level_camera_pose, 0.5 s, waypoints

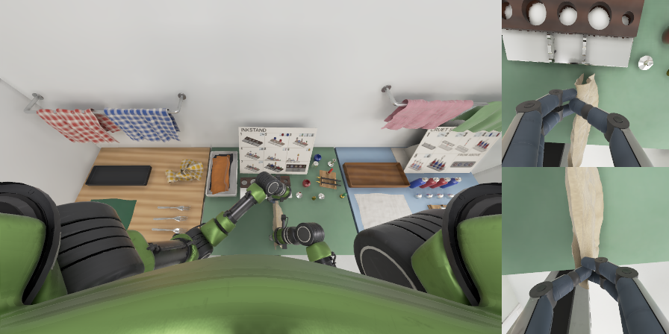R 129 833 60, 0 100 0, 100 0 0, 0, tips 0 0 139, 12 3 143, -12 8 145. L 135 832 244, 1 100 0, 100 -1 0, 0, tips 0 -13 137, 12 -20 145, -12 -19 145. Base. Head 0 63. Camera 960, 0 89 46, 100 0 0
R532708265500600500600500500000t500500500i500500500m500500500 L534708311501600500600499500000t500500500i500500500m500500500 B500500500 E500500

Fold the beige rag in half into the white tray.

R531705265500600500600500500000t500515491i500486492m500483492 L534705312500600500600500500000t500490493i500515494m500515495
